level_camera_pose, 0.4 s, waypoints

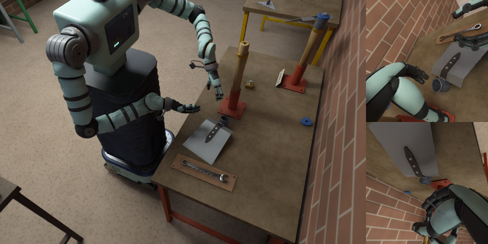R 35 815 733, 91 -35 -21, 40 84 37, 30, tips 13 18 105, 18 60 105, 4 61 105. L 123 832 838, -1 100 -1, -48 0 88, 71, tips 13 3 104, 18 -81 105, 3 -81 105. Base. Camera 1657, -2 78 62, 100 3 0
R509704433591465479540584537030t500500500i500500500m500500500 L531708459499600499452500588071t500500500i500500500m500500500 B500500500

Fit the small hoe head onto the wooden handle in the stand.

R501715430589499454532573561029i500499500m500499500 L539719447497600497438501578071
